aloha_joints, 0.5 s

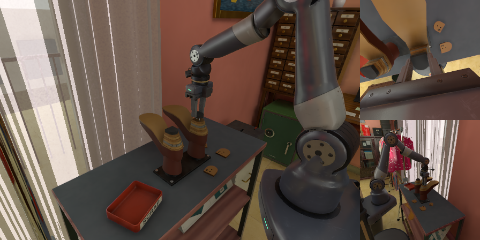R joints 38 29 89 0 62 -5, 402 -267 223, 0 0 -100, -55 -83 0, 36. Torso joints 538. Camera 351 488 570, 14 -88 -45, -98 -17 3
[0.664, 0.500, 1.549, 0.000, 1.091, -0.079, 0.33, 0.538]

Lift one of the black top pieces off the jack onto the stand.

[0.728, 0.491, 1.519, 0.001, 1.130, -0.143, 0.00, 0.538]
